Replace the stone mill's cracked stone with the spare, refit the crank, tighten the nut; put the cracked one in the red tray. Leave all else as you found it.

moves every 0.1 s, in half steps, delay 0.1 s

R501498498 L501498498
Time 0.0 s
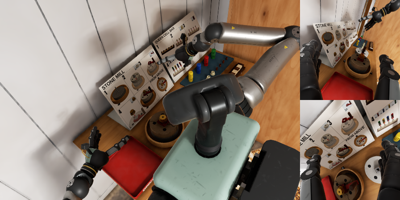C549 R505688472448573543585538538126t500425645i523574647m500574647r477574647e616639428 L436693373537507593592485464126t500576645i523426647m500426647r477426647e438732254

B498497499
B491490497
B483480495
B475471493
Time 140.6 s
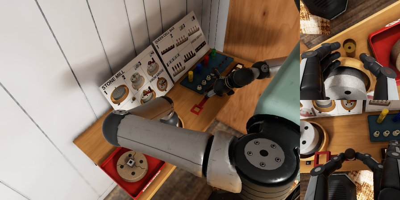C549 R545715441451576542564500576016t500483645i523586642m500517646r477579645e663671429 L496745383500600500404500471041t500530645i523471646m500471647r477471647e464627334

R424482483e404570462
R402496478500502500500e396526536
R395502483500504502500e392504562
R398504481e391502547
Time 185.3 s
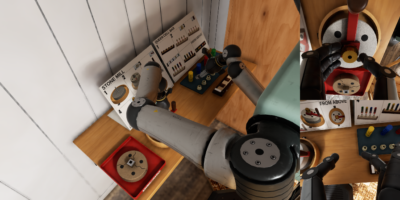C549 R540706467454579541566500575048t500466645i523596635m500532647r477602629e607699373 L487731419500600500577500436039t500529645i523473646m500472647r477472646e478635350

Lt500498500i500501500m500502500r500501500
Lt500495500i500504500m500505500r500505500
L500498498500502500500t500495500
Lt500495500i500504500m500505500
Lt500495500i500504500m500505500r500504500
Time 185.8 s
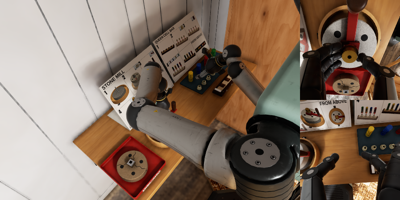C549 R540706467454579541566500575048t500466645i523596635m500532647r477602629e607699373 L487731419500600500576500435033t500526645i523475646m500476647r477475646e478635350

Lt500495500i500504500m500502500r500504500
Lt500499500i500504501m500500499r500504501
L502498498500502500500i500504500m500500499r500504500
Li500504500r500505500
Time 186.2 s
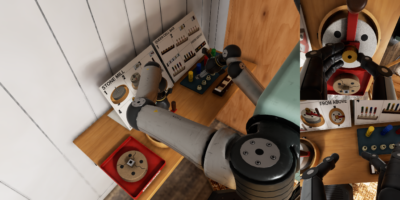C549 R540706467454579541566500575048t500466645i523596635m500532647r477602629e607699373 L487730419500600500576500435029t500523645i523479646m500477647r477480647e478635351

Li500505500r500506500
Li500505500m500500501r500505500
Li500505500r500505500
L501498496500502500500i500505500r500506500
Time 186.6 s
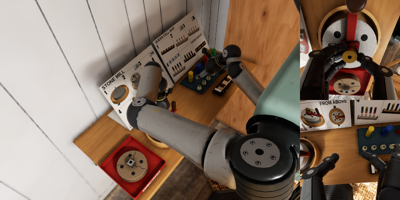C549 R540706467454579541566500575048t500466645i523596635m500532647r477602629e607699373 L487731419500600500575500434030t500524645i523484647m500476647r477485647e479635351

Li500505500
L500498498500506500500i500505500m500500499r500505500
L500498498500512500500i500505500r500506500
L501498496500522500500i500505500
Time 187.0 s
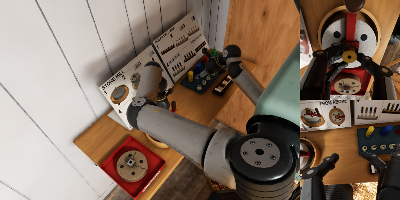C549 R540706467454579541566500575048t500466645i523596635m500532647r477602629e607699373 L487730419500600500574500432030t500524645i523490647m500476647r477491647e479635351

L501498496502536500500t500498500i500501500m500501500r500501500
L500500498502566500500t500491497i500503498m500505499r500504497
L500500498500594500500t500485495i500505497m500508498r500506496
L500498498500606500500i500506497m500508498e504474511
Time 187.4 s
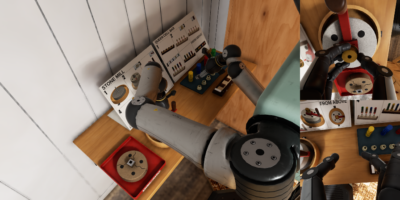C549 R540706467454579541566500575048t500466645i523596635m500532647r477602629e607699373 L487731419500600500549500413029t500523645i523492647m500476647r477494647e478633351

L498496498502610500500t500486495i500505498m500509498r500504498
L498496500502610500500t500485494m500512497r500503499
L498498500502610500500t500485493m500513496e505468515
L500498502500610500500t500484494m500515496r500503500
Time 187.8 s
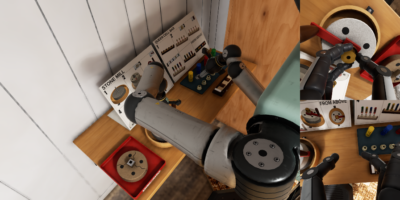C549 R540706467454579541566500575048t500466645i523596635m500532647r477602629e607699373 L487731419500600500470500405026t500519644i523497644m500476647r477500643e478628352

L502496502500610500500r500502500
L502496502502610500500i500501500
L502496500502610500500m500516495r500501499e511466517
L504496501502610500500m500517495r500501499
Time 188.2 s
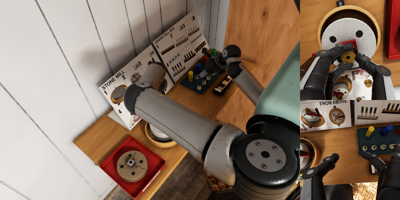C549 R540706467454579541566500575048t500466645i523596635m500532647r477602629e607699373 L486731419500600500409500458026t500518644i523498644m500475647r477502643e479621355

L504496499500610500500
L504496499500612500500e510492508
L505496497502608502500e501504504
L505498497502608500500e503502503
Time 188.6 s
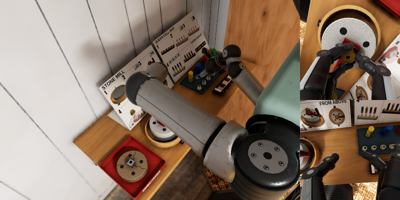C549 R540706467454579541566500575048t500466645i523596635m500532647r477602629e607699373 L486731420501600500408501540026t500518644i523498644m500475647r477503642e481616358

L503498495500610500500e505502505
L503498495502610500500e500504502
L503498495502610500500t500484493i500500501m500517495r500501500e498506498
L502498492502608500500e500500500
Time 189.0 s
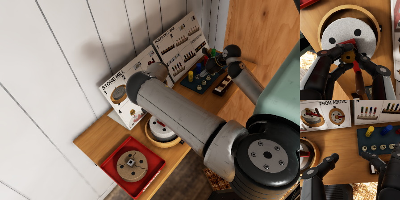C549 R540706467454579541566500575048t500466645i523596635m500532647r477602629e607698372 L487731420501600500468500595026t500518644i523498644m500475647r477503642e482615358

L502498492502608502500e501498504
L500498492502608502500e500500500
L498498491500608500500e498508500
L497498493500608500500e500506498
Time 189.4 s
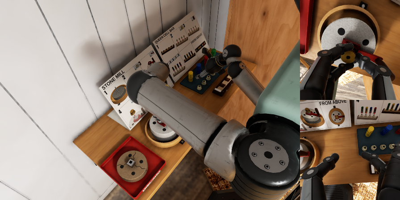C549 R540706467454579541566500575048t500466645i523596635m500532647r477602629e607699373 L488731420500600500549500587026t500518644i523498645m500475647r477504642e482615358

Re507502508 L497498493502610500500
Re506506512 L495498493502610500500e505480505
L495498493502602500500i500499500m500519494
L495498495500564500500i500505497m500519494r500497501
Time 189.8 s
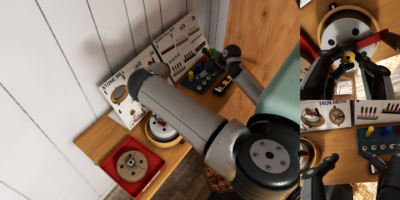C549 R540706467454579541566500575048t500466645i523596635m500532647r477602629e607698373 L488731419500600500597500523027t500519644i523498645m500474647r477505642e483613359

hold
hold
hold
Lt500492497i500499500m500509497r500500501
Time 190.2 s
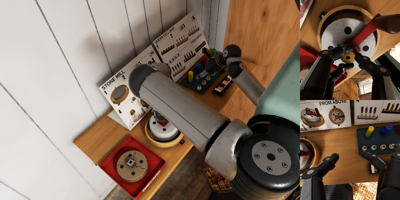C549 R540706467454579541566500575048t500466645i523596635m500532647r477602629e608699373 L488731419500600500600500495026t500518644i523502643m500475647r477503642e484611360

L495498497502496500500t500499500m500500501r500501500
L495498497502490500500t500501500i500498501m500499500r500500499
L495498497500486500500i500498501m500499500r500499500
L495498497500476500500t500500499i500498501m500499500r500498500
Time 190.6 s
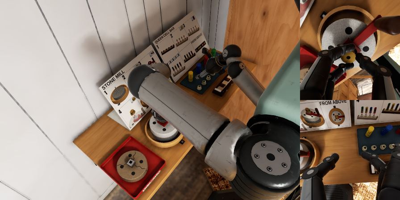C549 R540706467454579541566500575048t500466645i523596635m500532647r477602629e607699373 L488731419500600500600500499029t500520645i523501643m500474647r477503642e484611360

L497498497500462500500t500500499i500497500m500498499r500498500
L497498497500434500500t500503500i500494501m500495500r500493501
L497498497500408500500t500508500i500488501m500492500r500487502
L498500498500396500500t500512500i500479502m500491500r500471503
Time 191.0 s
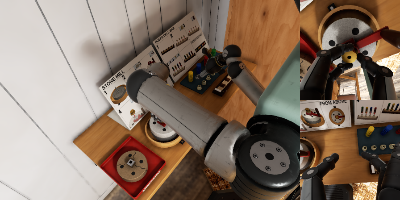C549 R540706467454579541566500575048t500466645i523596635m500532647r477602629e607699373 L487731419500600500593500536035t500523645i523497644m500471647r477499643e482614358

L498500498500394500500t500511499i500477502m500494499r500471502
L500498498498396500500t500505500i500482502m500498500r500478502
L500498498498396500500t500499500m500501500r500492501
L500500498500396500500i500496501m500502500r500500501
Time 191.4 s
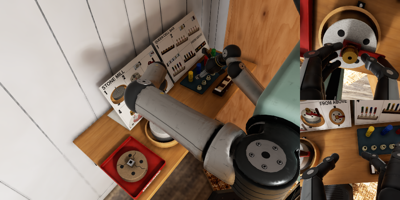C549 R540706467454579541566500575048t500466645i523596635m500532647r477602629e607699373 L487731420501600500539500592051t500533644i523475646m500465647r477471646e480621356

L500500498500398500500t500496501m500503500
L501498496498398500500t500497500m500503499
L501498496498398500500m500504500
L501498496500398500500t500499500
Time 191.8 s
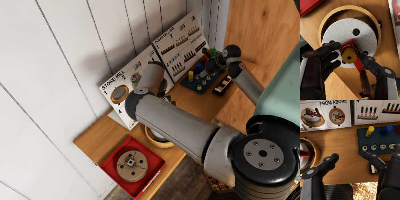C549 R540706467454579541566500575048t500466645i523596635m500532647r477602629e607699373 L487731419501600500462500593044t500530645i523473647m500468646r477473646e479627353

L501498496500396500500m500503500
L501498496500396500500m500503500
L499500496498404500500
L501500496498440500500
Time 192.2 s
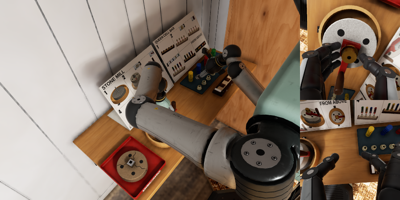C549 R540706467454579541566500575048t500466645i523596635m500532647r477602629e607699373 L487731419501600501408500539041t500529645i523473647m500471646r477473646e478633351

L502498498
hold
hold
Lt500496500i500504500m500503500r500503500
Lt500495500i500505500m500505500r500504500
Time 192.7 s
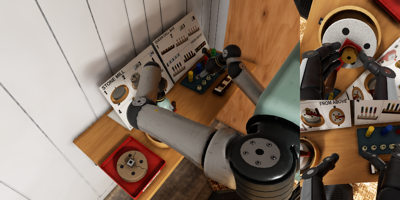C549 R540706467454579541566500575048t500466645i523596635m500532647r477602629e608699373 L487731419501600500403501523039t500529645i523473647m500472646r477473646e479635351

Lt500495500i500505500r500504500
Lt500495500i500505500m500505500r500504500
Lt500495500i500505500m500499500r500504500
Lt500495500i500505500m500499500r500504500
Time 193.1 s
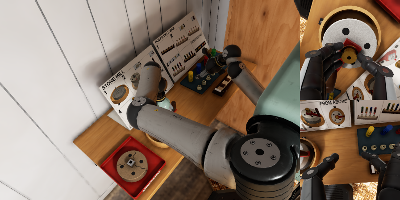C549 R540706467454579541566500575048t500466645i523596635m500532647r477602629e608699373 L487731419501600500403501523031t500524645i523478647m500476647r477477646e479635351

L500498498500502500500t500499500i500505500r500504500
Lt500501500i500505500r500504500
Li500505500r500504500
Li500505500r500504500
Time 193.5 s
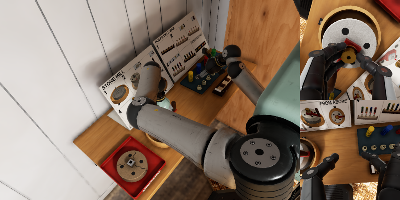C549 R540706467454579541566500575048t500466645i523596635m500532647r477602629e607699373 L487731419501600500403501524031t500522645i523484647m500474647r477482646e479635351

Li500505500r500504500
L500498498500502500500i500505500r500504500
Li500505500r500504501
Li500505500r500504500
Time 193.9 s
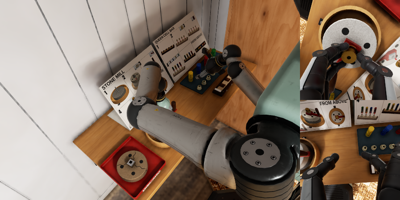C549 R540706467454579541566500575048t500466645i523596635m500532647r477602629e608699373 L487731419501600500403501525032t500523645i523489647m500474647r477486646e479635351

Li500506500r500505500
L501498496502502500500r500506500
L501498496502506500500r500505500
L501500496500510500500r500505500
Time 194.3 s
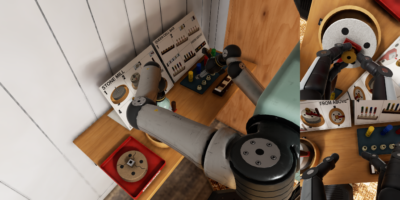C549 R540706467454579541566500575048t500466645i523596635m500532647r477602629e608699373 L487731419501600500403500526032t500523645i523495647m500474647r477491647e478635351

L500500498500522500500t500494499i500503499m500503500r500502499
L500498498500536500500t500488496i500506497m500507498r500504497
L502498498500564500500t500487496r500504497
L502498498502590500500t500487495i500506497m500507498r500505497
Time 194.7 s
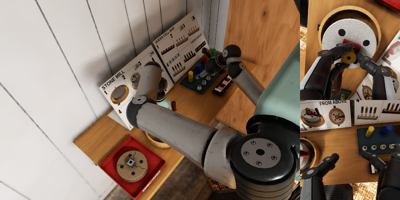C549 R540706467454579541566500575048t500466645i523596635m500532647r477602629e608699373 L486731419501600500412501547027t500520645i523499645m500476647r477495646e479634351

L505496497502602500500t500486494i500504498m500509497e501468513
L505496495502604500500t500485493i500504498m500513496
L505496495500604500500t500482492i500504498m500515496
L504498493500606500500t500481492i500504498m500516496r500500501
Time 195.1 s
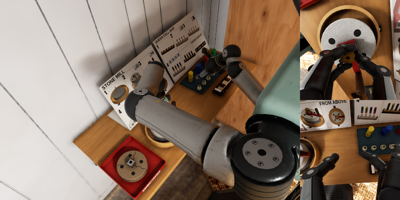C549 R540706467454579541566500575048t500466645i523596635m500532647r477602629e608699373 L487731420500600500467500595026t500518644i523504643m500474646r477501642e479628353

L504498493502606500500t500480491i500504498m500517495r500497502
L502498490502606500500t500480491m500518495r500498502
L500498490500606500500t500480491m500520494
L498500489500606502500r500495503
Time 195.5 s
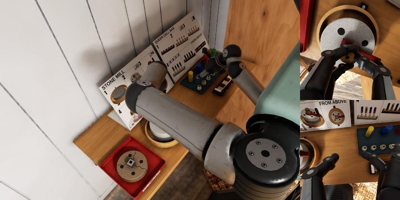C549 R540706467454579541566500575048t500466645i523596635m500532647r477602629e608699373 L488731420501600500545499590026t500517643i523508641m500474647r477502643e480622355

L496500489500606500500i500501500r500498501
L494500490500604500500
L493500492502604500500
L492500492502598500500
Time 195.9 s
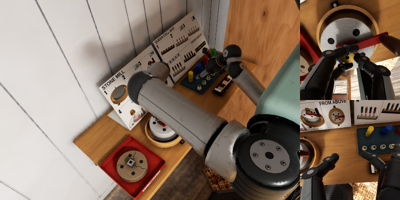C549 R541706467454579541566500575048t500466645i523596635m500532647r477602629e608699373 L488731420501600500595499532025t500516643i523509641m500474647r477501643e482616358

L492500492502562500500
L491500496502522500500t500481492m500520494r500504498
hold
hold
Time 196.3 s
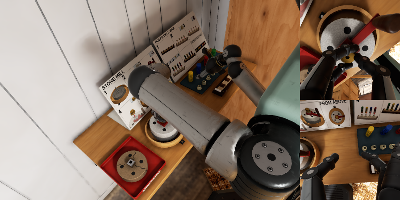C549 R540706467454579541566500575048t500466645i523596635m500532647r477602629e608699373 L488731419501600500600499495025t500517644i523509641m500474647r477502643e483612359

Lt500486494m500515496r500501499
Lt500495498m500505499r500499501
Lt500501500m500499500r500497501
Li500499500r500497501
Li500498500m500498500r500496501
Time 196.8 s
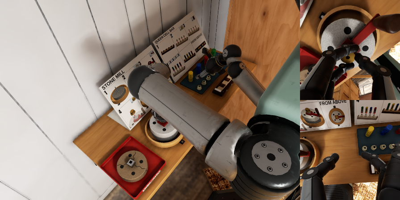C549 R540706467454579541566500575048t500466645i523596635m500532647r477602629e607699373 L488731419501600500600499495027t500519644i523509641m500474647r477504642e483612359

Lt500499499
L497498497t500501499i500496500m500496500r500495501
Lt500505500i500488503m500494500r500487502
Lt500511500i500484503m500491500r500482502
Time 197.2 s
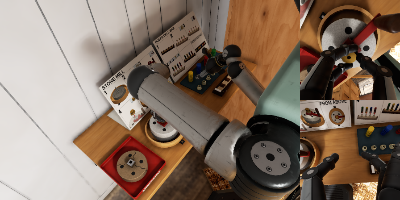C549 R540706467454579541566500575048t500466645i523596635m500532647r477602629e607699373 L488731419501600500600499494032t500521644i523507641m500472647r477501643e483611359

L498496498t500516500i500472505m500489500r500466502
L501486496t500516500i500468504m500488500r500474502
L503472497t500513501i500476503m500488500r500478502
L501448496t500511501i500479501m500488500r500487501
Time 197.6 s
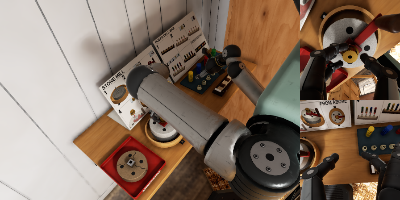C549 R540706467454579541566500575048t500466645i523596635m500532647r477602629e607699373 L487730419501600500600499495056t500534644i523482646m500461647r477473646e483611359

L500430490500498500500t500508500i500485500r500491500
L494420474500494500500t500504500r500495500
L488422452498488500500t500501500m500499500r500497500
L480430434500482500500t500499500m500501499
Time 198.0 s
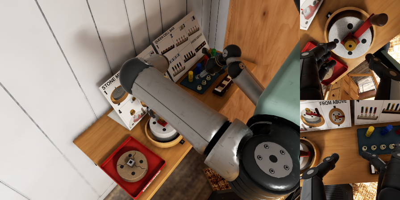C549 R540706467454579541566500575048t500466645i523596635m500532647r477602629e607699373 L487716417500600501600500497077t500544645i523461647m500450647r477460646e479600354

L477446419500478500500t500498500m500503500
L474454412498476500500
L474458412498476500500m500503500
L479464421500478500500m500503500
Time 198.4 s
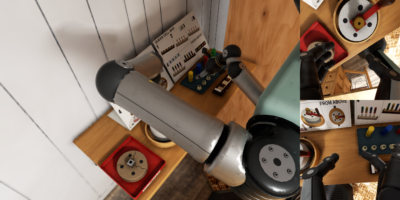C549 R540706467454579541566500575048t500466645i523596635m500532647r477602629e607699373 L482703400500600500599500513074t500543645i523459646m500452647r477459646e470589339

L483468431498480500500m500503500e477474436
L487476448498486500500m500503500e487480456
L493484468498492500500m500503500
L497492485m500504500
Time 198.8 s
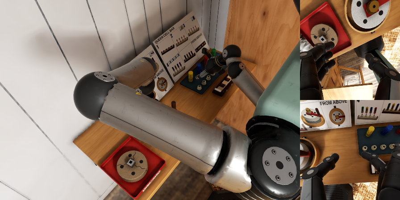C549 R540706466454579541566500575048t500466645i523596635m500532647r477602629e607699373 L477697386500600500596500527071t500543645i523459646m500455647r477459646e464584324

L501498496500498500500
hold
hold
hold
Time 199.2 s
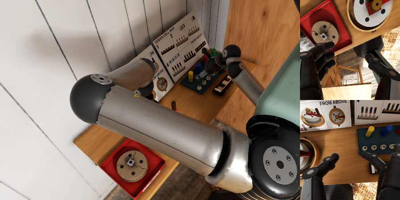C549 R540706467454579541566500575048t500466645i523596635m500532647r477602629e607699373 L477696384500600500596500529067t500543645i523459646m500458647r477459646e464583322

hold
hold
hold
hold
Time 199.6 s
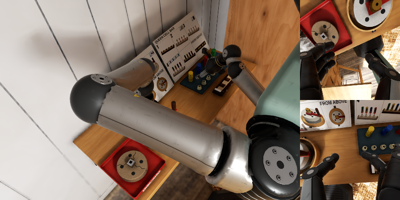C549 R540706466454579541566500575048t500466645i523596635m500532647r477602629e607699373 L477696384500600500596500529067t500543645i523459646m500458647r477459646e464583322

hold
hold
hold
hold
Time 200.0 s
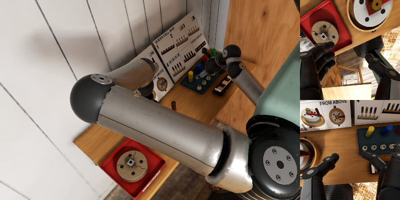C549 R540706466454579541566500575048t500466645i523596635m500532647r477602629e607699373 L477696384500600500596500529067t500543645i523459646m500458647r477459646e464583322

done
